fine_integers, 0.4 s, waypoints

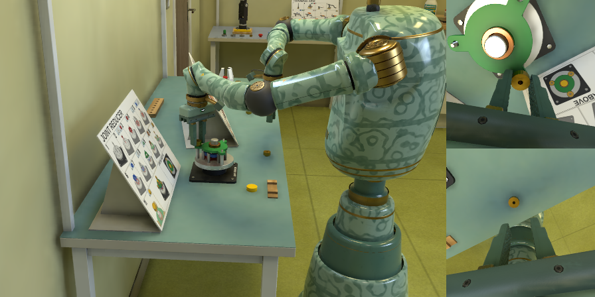R 330 -161 960, 0 -1 -100, -22 -98 1, 29. L 556 28 933, -1 -1 -100, 65 76 -1, 25. Base. Camera 307 1572 1538, 10 -92 -37, -99 -11 2
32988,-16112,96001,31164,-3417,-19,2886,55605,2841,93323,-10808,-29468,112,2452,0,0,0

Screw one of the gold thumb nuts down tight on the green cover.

32956,-16092,95993,31163,-3413,-19,2886,55524,2891,93370,-12105,-28973,128,3,-3,6,0
